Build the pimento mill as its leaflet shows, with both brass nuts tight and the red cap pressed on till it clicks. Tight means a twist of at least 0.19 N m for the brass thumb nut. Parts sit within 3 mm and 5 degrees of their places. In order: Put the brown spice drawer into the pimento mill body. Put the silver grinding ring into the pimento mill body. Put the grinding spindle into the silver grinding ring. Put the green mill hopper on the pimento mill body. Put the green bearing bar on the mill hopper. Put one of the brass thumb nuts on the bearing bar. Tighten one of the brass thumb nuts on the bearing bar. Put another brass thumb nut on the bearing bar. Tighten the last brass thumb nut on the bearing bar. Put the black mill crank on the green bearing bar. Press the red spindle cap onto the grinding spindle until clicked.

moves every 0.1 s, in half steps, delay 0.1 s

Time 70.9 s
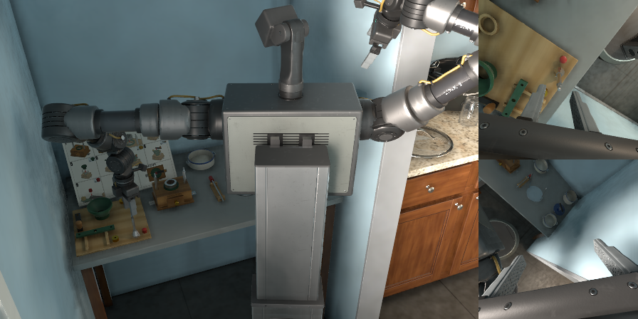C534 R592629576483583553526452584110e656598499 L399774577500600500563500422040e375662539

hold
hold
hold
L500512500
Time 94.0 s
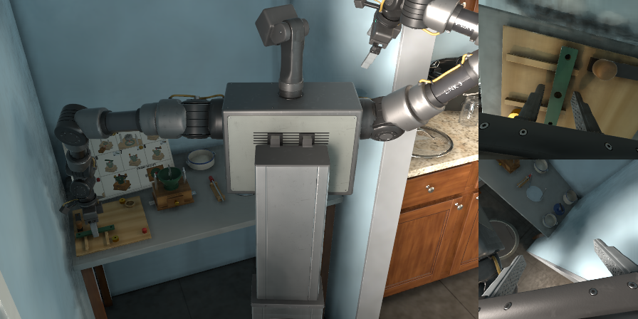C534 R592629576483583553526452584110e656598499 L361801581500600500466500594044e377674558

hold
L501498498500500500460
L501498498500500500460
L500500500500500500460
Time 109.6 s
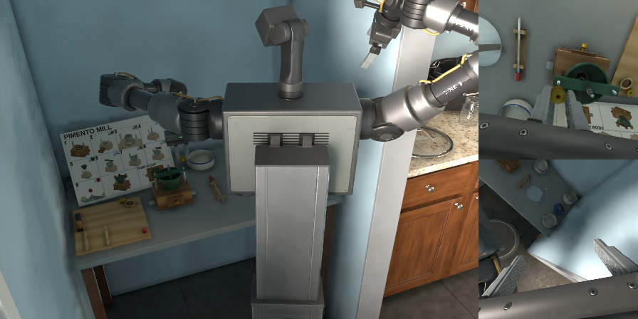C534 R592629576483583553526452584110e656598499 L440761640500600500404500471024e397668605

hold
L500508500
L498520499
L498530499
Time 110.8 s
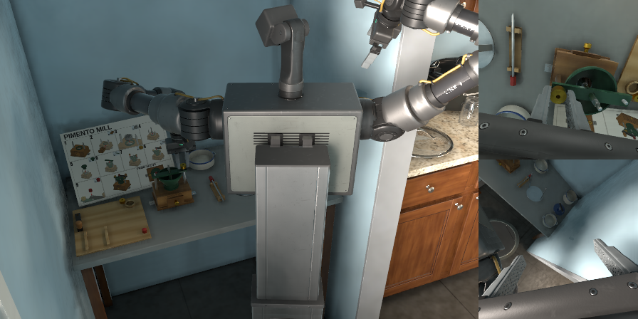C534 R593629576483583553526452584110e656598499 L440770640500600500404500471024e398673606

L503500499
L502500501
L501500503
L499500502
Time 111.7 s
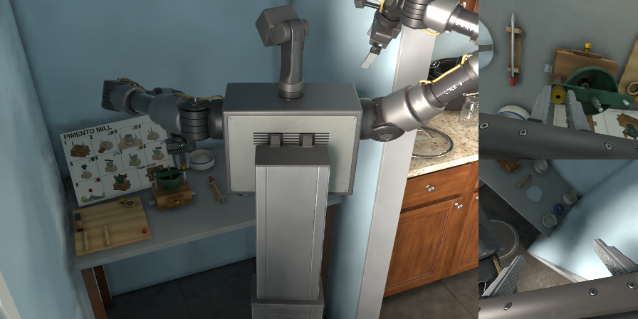C534 R593629576483583553526452584110e656598499 L440770640500600500404500471024e398674606

L500500500
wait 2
L500502500
L500504500500504500500
L500504500500530500500
L500504500500562500500
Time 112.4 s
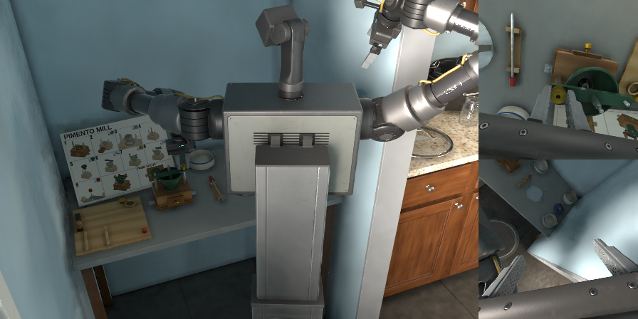C534 R593629576483583553527452584110e656598499 L440771640500600500404500473024e398674606

L500504500500590500500e507492508
L500504500500606500500
L500504500500614500500
L500504500500616500500e507492508
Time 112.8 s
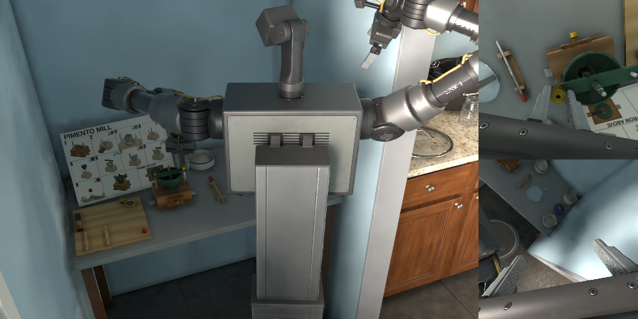C534 R593629576483583553526452584110e657598499 L440771640500600500406500534024e399672606

L500504500500616500500
L500504500500616500500
L500504500500616500500
L500504500500616500500e507490508
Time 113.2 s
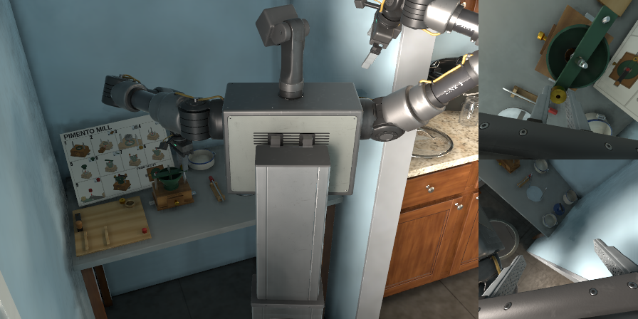C534 R593629576483583553526452584110e657598499 L440771640500600500449500586024e399671607

L500504500500616500500
L500504500500616500500
L500504500500616500500e507488508
L500504500500616500500
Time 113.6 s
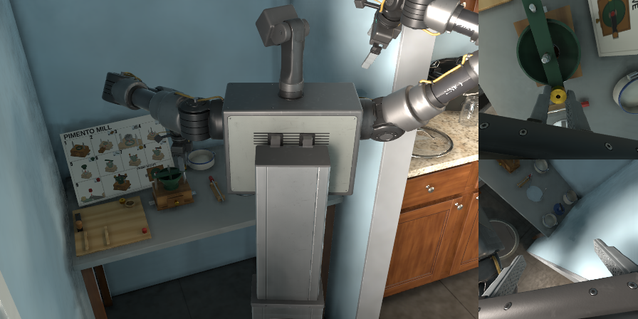C534 R593629576483583553527452584110e656598499 L440771640500600500524500597024e400669608

L500504500500618500500
L500504500500616500500
L500504500500616500500e499502497
L500504500500616500500
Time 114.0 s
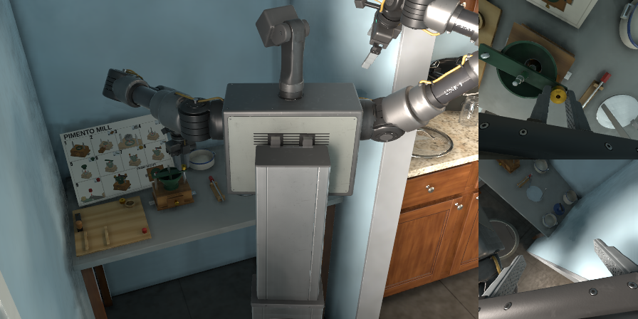C534 R593629576483583553527452584110e656598499 L440771640500600500586500551024e401666609

L500502500500616500500
L500502500500616500500
L500502500500616500500e497506496
L500502500500616500500
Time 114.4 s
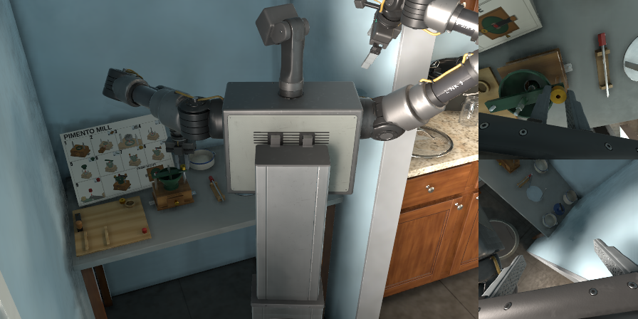C534 R593629576483583553526452584110e657598499 L440771640500600500594500466024e401666609

L500502500500616500500
L500502500500616500500
L500502500500614500500e502506501
L500502500500614500500
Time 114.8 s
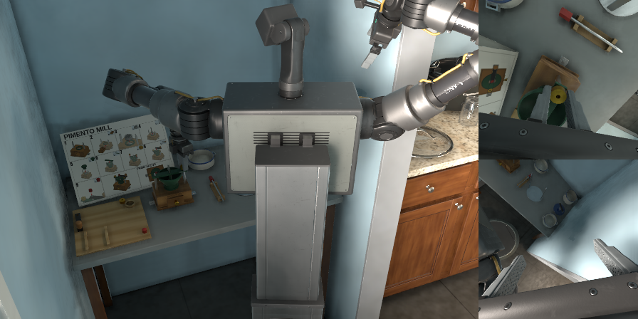C534 R593629576483583553527452584110e657598499 L440771640500600500551500414024e401666609

L500502500500616500500
L500502500500614500500
L500502500500602500500
L500502500500584500500
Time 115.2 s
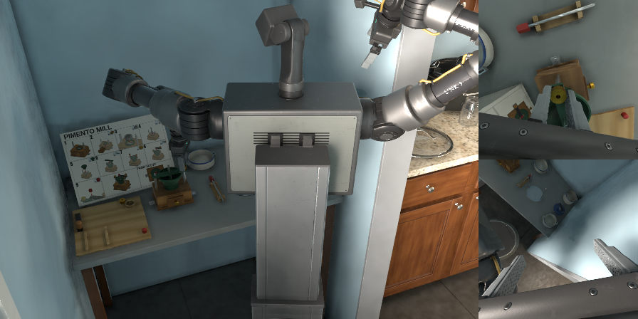C534 R593629576483583553527452584110e657598499 L440771640500600500467500405024e401666609

L500502500500552500500
hold
hold
hold
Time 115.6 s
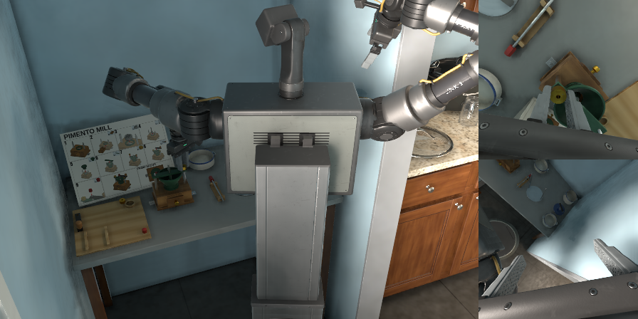C534 R593629576483583553526452584110e657598499 L440771640500600500440500420024e401665610

L500502500500500500510
L500502500500500500507
hold
hold
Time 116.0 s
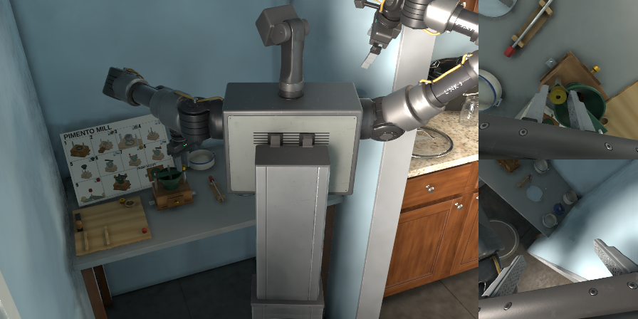C534 R593629576483583553526452584110e657598499 L440771640500600500440500420031e401665610

L500500500500482500500
L500500500500452500500e503498504
L500500500500420500500
L500500500500398500500
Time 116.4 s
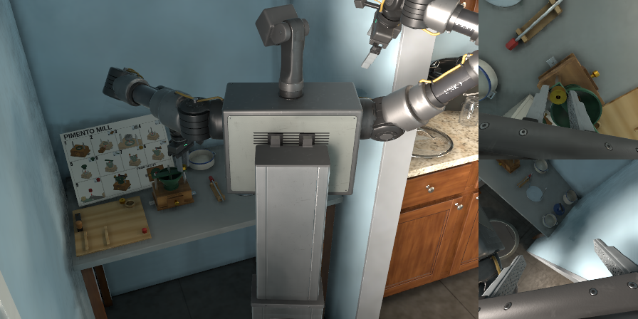C534 R593629576483583553526452584110e657598499 L440771640500600500457500410031e401665610

L500500500500384500500
L501500498500380500500
L500500500500380500500
L500500500500380500500e496506495
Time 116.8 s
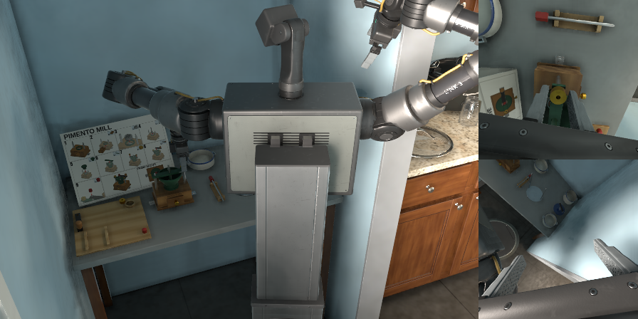C534 R593629576483583553526452584110e657598499 L440771640500600500543500410031e400668608

L500500500500380500500
L500500500500380500500
L500500500500380500500
L500500500500380500500
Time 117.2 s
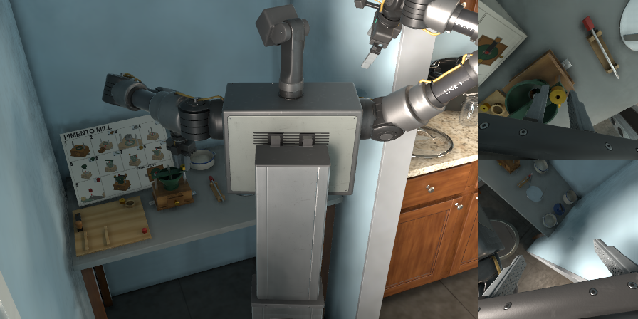C534 R593629576483583553527452584110e656598499 L440771640500600500592500460031e400670608

L500500500500380500500e497508496
L500500500500378500500
L500500500500378500500
L500500500500380500500
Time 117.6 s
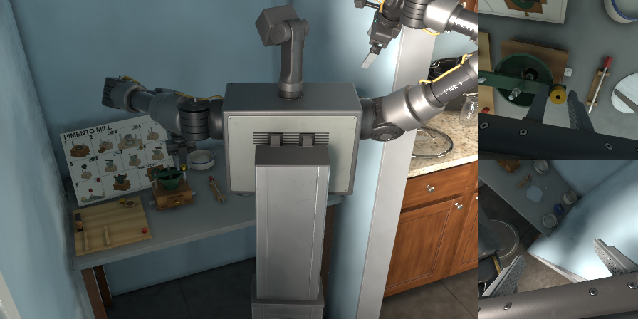C534 R593629576483583553526452584110e656598499 L440771640500600500591500540031e399672607

L500500500500380500500e502506501
L500500500500380500500
L500500500500380500500
L500500500500380500500
